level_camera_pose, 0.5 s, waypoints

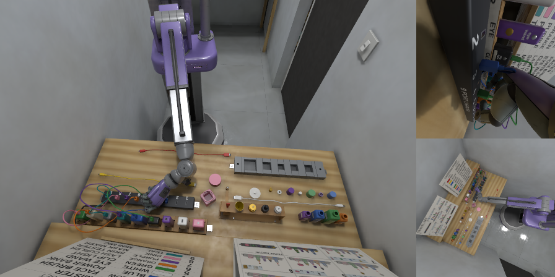R -283 846 257, -87 48 11, -16 -6 -99, 12, tips 17 26 105, 17 70 105, 7 35 81, -8 31 75, -17 31 64. Base. Camera 891, -2 83 55, 100 2 0
R429711314413548511484494401012t500500500i500500500m500500500r500500500l500500500 B500500500

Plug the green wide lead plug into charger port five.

R434705314413548511484494401012i500499500m500501506r500501502l500502506
